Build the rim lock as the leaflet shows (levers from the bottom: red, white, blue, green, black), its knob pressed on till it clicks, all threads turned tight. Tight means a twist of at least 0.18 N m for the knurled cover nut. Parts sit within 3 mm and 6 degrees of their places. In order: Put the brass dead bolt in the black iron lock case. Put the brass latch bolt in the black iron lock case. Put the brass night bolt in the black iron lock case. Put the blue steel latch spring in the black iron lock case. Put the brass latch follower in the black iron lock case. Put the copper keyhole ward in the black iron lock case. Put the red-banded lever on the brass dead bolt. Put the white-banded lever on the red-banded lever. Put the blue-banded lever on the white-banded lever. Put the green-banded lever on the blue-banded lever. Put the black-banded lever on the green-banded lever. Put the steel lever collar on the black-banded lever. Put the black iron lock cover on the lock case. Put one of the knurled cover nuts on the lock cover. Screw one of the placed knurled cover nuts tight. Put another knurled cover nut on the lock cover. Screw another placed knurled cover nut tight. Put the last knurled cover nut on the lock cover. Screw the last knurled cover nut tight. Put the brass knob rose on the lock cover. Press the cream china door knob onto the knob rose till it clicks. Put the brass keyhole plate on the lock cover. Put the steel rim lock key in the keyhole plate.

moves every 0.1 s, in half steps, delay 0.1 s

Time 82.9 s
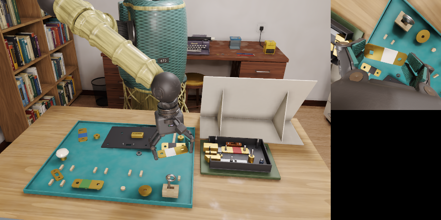C528 R507636427510600502403510478101e411526485

R530500513500464500500
R530502513501464502500
R528502514500464503500
R527500512498464501500
R528500514500464500500
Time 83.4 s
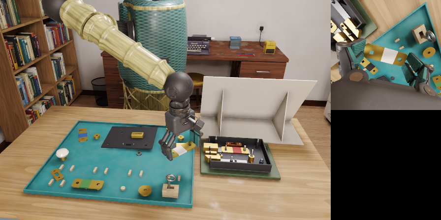C528 R515637430507600505417508445101e416530483

R528500514500466500500
R528502514498464501500
R530500513498464501500
R530500513500464500500
R528502514500464500500
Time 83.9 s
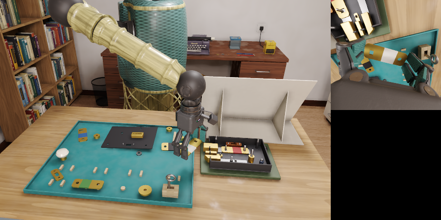C528 R523637434504600506441507420101e421533481

R527502512498464501500
R527502512498464501500
R528500514500464500500
R528500514499464498500
R528502511497464500500
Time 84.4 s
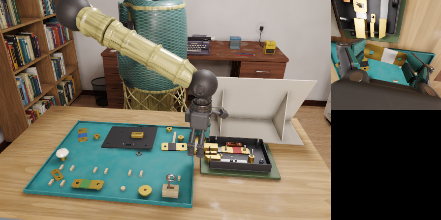C528 R530638437502600506472506404101e427536479

R530502513498464501500
R529500516500464500500
R528500514499464498500
R527502512497464500500
R528502514498464501500
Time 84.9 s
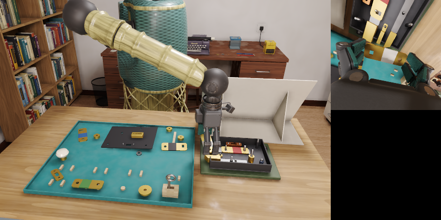C528 R538638441500600505508505400101e432539478

R530502513500464500500
R528500511499464498500
R527500512499464498500
R526502515499464498500
R529502516499464498500
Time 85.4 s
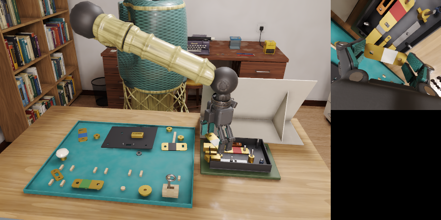C528 R546639444499600503542503409101e438542477

R530500513499464498500
R528500511500464500500
R527502512500464500500
R528502514499464498500
R528500514499464498500
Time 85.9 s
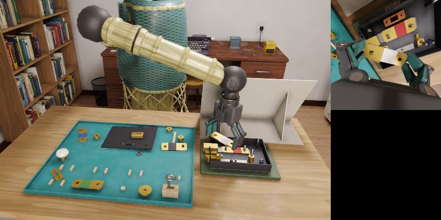C528 R554639448499600502571502430101e444545476

R528500514499464498500
R530502513499464498500
R530502513499464498500
R527500512499464498500
R525502514499464498500
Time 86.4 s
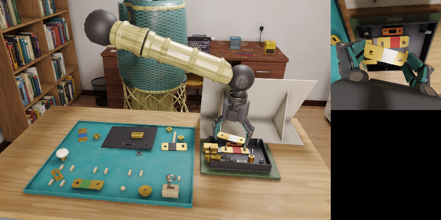C528 R562640452500600501591501459101e449548475

R524508512499464498500
R520512510500466500500
R511508504500480500500
hold
hold
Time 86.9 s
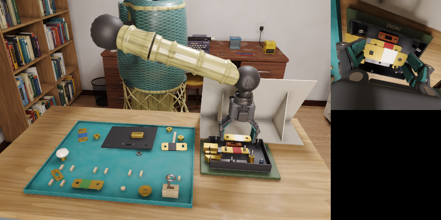C528 R567642454500600500599500488101e453551475

hold
hold
R500510500502498499500
R497522500
R497530500502500499500
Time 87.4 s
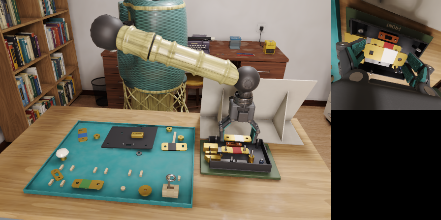C528 R567643454501600500599499488101e453552475

R500530500
R500524500
R500518500
R501516502
R501518502
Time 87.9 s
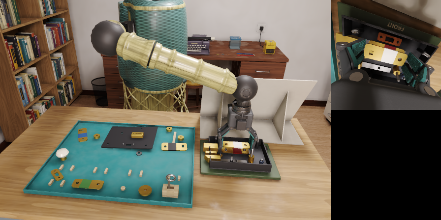C528 R567650454501600501599499488101e453556474

R500522500
R500520500e503502500
R500512500
hold
hold
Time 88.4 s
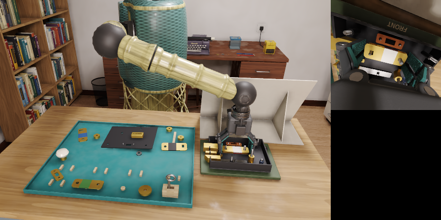C528 R567655454501600501599499488101e454558474

R500500500500500500510
R500500500500500500503
hold
R498498501
hold
